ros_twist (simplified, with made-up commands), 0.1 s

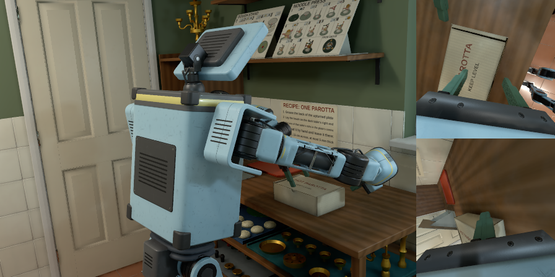R 638 -204 77, 26 71 -65, -3 -67 -74, 0. L 470 -64 126, 25 -25 -94, -97 1 -26, 77. Base. Camera -730 -1048 650, 59 78 -21, 78 -62 -7

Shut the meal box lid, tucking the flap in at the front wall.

right_twist: {linear: {x: -0.099, y: -0.134, z: 0.122}, angular: {x: -0.41, y: 0.02, z: 0.01}}
right_gripper: {position: 0.018}
left_twist: {linear: {x: -0.050, y: 0.166, z: 0.129}, angular: {x: -0.13, y: 0.17, z: 0.78}}
left_gripper: {position: 0.077}
cmd_vel: {linear: {x: 0.000, y: 0.000}, angular: {z: 0.00}}
